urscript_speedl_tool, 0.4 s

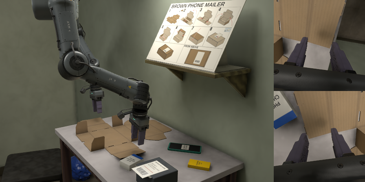R 4 542 1192, -7 99 12, -50 -14 86, 50. L -235 542 1602, 7 99 -12, -50 14 85, 50. Base. Camera 616, 0 25 97, 100 0 0

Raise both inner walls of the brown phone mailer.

speedl(in_tool([0.003, -0.056, 0.128, -0.05, 0.00, 0.00]), a=5) # right
rq_move(119) # right
speedl(in_tool([0.001, 0.060, 0.127, 0.04, 0.00, 0.00]), a=5) # left
rq_move(119) # left
set_base([0.000, 0.000, 0.000])
